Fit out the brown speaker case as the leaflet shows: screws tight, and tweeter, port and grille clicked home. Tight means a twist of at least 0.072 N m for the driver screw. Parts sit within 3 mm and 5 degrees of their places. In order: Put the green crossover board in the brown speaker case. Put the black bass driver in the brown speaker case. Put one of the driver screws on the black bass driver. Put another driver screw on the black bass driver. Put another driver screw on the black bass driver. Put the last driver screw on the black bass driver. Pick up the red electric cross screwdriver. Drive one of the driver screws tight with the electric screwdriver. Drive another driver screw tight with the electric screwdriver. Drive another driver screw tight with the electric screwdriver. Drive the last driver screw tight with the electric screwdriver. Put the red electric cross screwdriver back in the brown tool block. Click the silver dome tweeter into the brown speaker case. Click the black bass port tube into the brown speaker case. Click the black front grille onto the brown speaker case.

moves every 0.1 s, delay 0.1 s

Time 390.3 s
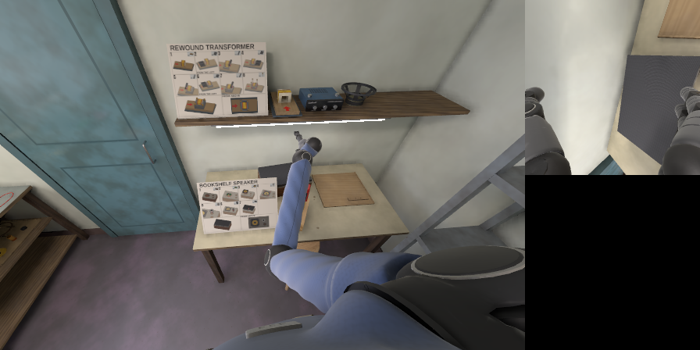C545 R552678470495571570517570430152t500383659i515615662m485616661e512677311 E480544

hold
hold
hold
hold
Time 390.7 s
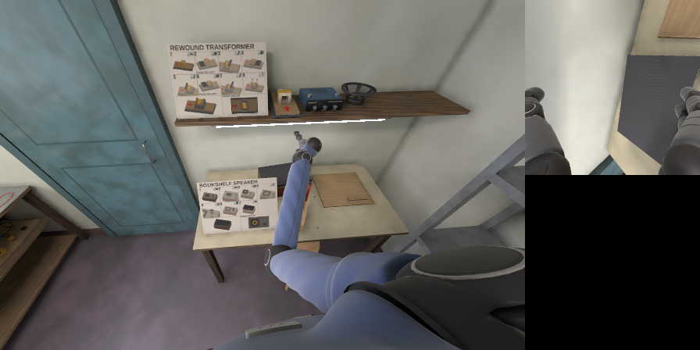C545 R552678470495571570517570430152t500383659i515615662m485616661e512677311 E480544

done
